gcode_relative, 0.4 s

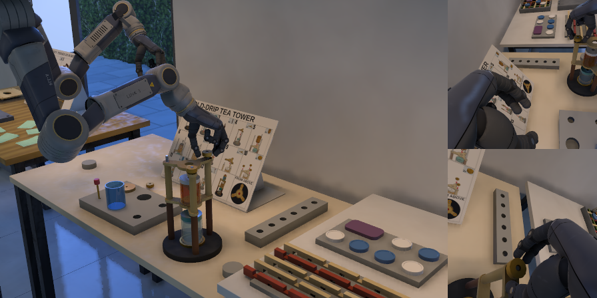R 530 -232 267, -1 -1 -100, 100 -6 -1, 31, tips 16 23 124, 24 68 125, 7 69 125, -10 43 56, -22 42 51. L 463 158 396, -24 -35 -91, -82 58 0, 32, tips 15 -24 124, 24 -70 125, 6 -70 125, -10 -40 66, -21 -39 60. Base. Camera 131 -1524 772, 31 89 -35, 94 -33 -2

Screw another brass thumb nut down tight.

T1 G91 G1 X-0.4 Y0.3 Z-0.7 A0.3 B0.1 C41.5 S30.8
T1 M100 (middle) 0.0 0.9 1.0
T1 M100 (ring) 0.0 -0.4 5.3
T1 M100 (little) 1.0 -3.4 5.1
T2 G91 G1 X0.4 Y-0.4 Z-0.1 A0.0 B0.0 C0.0 S31.9
